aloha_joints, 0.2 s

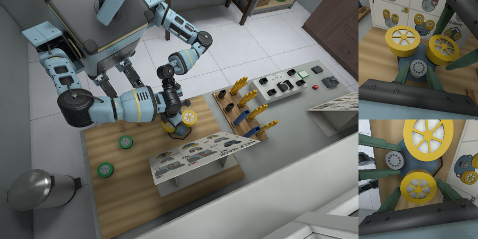R joints 133 18 -106 84 -79 78 -22, 560 -66 101, 0 0 -100, 100 -7 0, 93. L joints 101 29 -87 122 23 -75 73, 525 10 78, 69 -33 -65, -42 -91 1, 42. Torso joints 323. Base. Camera 780 -317 839, -24 36 -90, 72 69 8
[1.767, 0.502, -1.523, 2.123, 0.410, -1.302, 1.266, 0.38, 2.321, 0.307, -1.855, 1.467, -1.374, 1.361, -0.382, 0.84, 0.323, 0.000, 0.000, 0.000]

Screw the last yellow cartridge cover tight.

[1.767, 0.501, -1.522, 2.123, 0.409, -1.302, 1.267, 0.29, 2.321, 0.307, -1.855, 1.467, -1.373, 1.361, -0.382, 0.48, 0.323, 0.000, 0.000, 0.000]
